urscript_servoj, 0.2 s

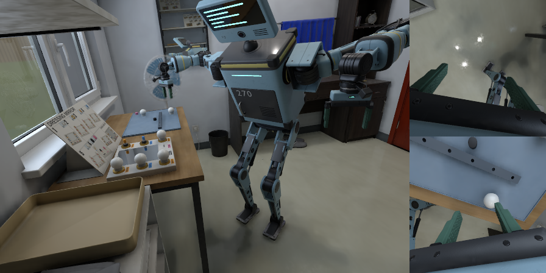R joints 104 129 -80 102 -82 85 -23, 157 -693 161, -1 -1 -100, -4 -100 1, 63. L joints 82 124 -56 141 -76 75 -134, 237 460 172, -1 0 -100, 41 -91 -1, 110. Torso joints 365. Base. Camera 1096 606 474, -65 -66 -39, -68 73 -9
servoj([1.8073, 2.2451, -1.4017, 1.7887, -1.4263, 1.4801, -0.4022]) # right
rq_move(108) # right
servoj([1.4271, 2.1697, -0.9739, 2.4651, -1.3281, 1.3177, -2.3437]) # left
rq_move(0) # left
set_torso([0.365])
set_base([0.000, 0.000, 0.0000])

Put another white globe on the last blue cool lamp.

servoj([1.8475, 2.2473, -1.5286, 1.6986, -1.4569, 1.4080, -0.6569]) # right
servoj([1.4270, 2.1695, -0.9715, 2.4651, -1.3278, 1.3194, -2.3428]) # left
